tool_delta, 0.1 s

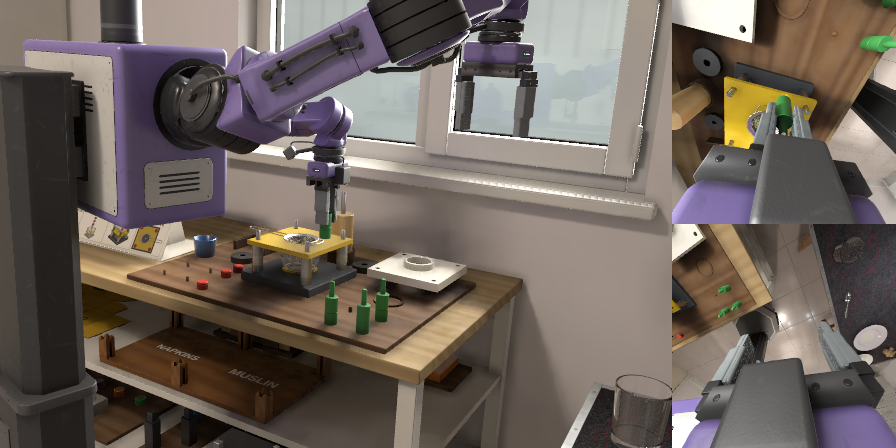R 243 96 1049, 0 100 0, 69 0 -72, 94. L -6 341 1416, 0 100 -1, -49 -1 -87, 23. Base. Camera 515, 1 24 97, 100 -4 0

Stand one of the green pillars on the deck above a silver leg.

R500500500500500500500 L443458483501499483477 B500500500
